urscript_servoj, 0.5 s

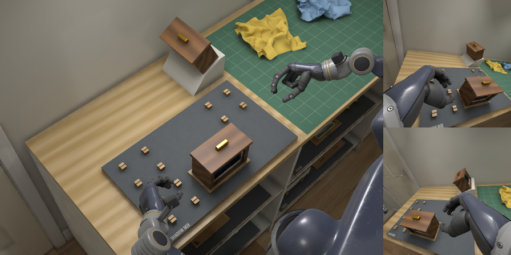R joints 91 79 -98 114 107 -32 26, 448 -204 1048, 6 76 -64, 100 -5 3, 28, tips 15 25 125, 24 68 125, 6 68 125, -9 40 66, -21 39 59. L joints 86 22 -63 106 73 -77 11, 451 210 980, 4 -79 -61, -100 -3 -3, 23, tips 15 -28 125, 24 -66 125, 6 -66 125, -9 -40 66, -21 -39 59. Torso joints 610. Base. Camera 2 566 2047, 43 -40 -81, -68 -74 1
servoj([1.5926, 1.3802, -1.7097, 1.9910, 1.8713, -0.5536, 0.4509]) # right
rq_move(181) # right
set_thumb([0.015, 0.025, 0.125]) # right
set_index([0.024, 0.068, 0.125]) # right
set_middle([0.006, 0.068, 0.125]) # right
set_ring([-0.009, 0.040, 0.066]) # right
set_little([-0.021, 0.039, 0.059]) # right
servoj([1.5032, 0.3925, -1.1042, 1.8455, 1.2730, -1.3498, 0.1851]) # left
rq_move(193) # left
set_thumb([0.015, -0.028, 0.125]) # left
set_index([0.024, -0.066, 0.125]) # left
set_middle([0.006, -0.066, 0.125]) # left
set_ring([-0.009, -0.040, 0.066]) # left
set_little([-0.021, -0.039, 0.059]) # left
set_torso([0.610])
set_base([0.000, 0.000, 0.0000])

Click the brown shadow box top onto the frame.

halt
